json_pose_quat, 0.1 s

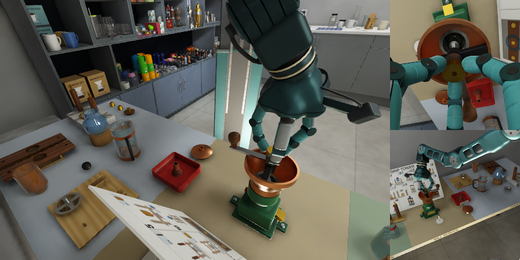R 591 36 214, 0 0 -100, 29 -96 0, 22, tips 0 -20 151, 16 9 151, -17 10 151. Base. Camera 873 -66 447, -81 -15 -56, -16 99 -3
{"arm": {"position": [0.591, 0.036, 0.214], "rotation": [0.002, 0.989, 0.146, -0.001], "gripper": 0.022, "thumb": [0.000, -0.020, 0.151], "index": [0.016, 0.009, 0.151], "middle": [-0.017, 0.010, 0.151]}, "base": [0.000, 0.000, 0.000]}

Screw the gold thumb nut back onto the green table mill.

{"arm": {"position": [0.590, 0.036, 0.215], "rotation": [0.002, 0.996, -0.085, -0.001], "gripper": 0.007, "thumb": [0.000, -0.011, 0.147], "index": [0.003, 0.002, 0.144], "middle": [-0.002, 0.001, 0.143]}}
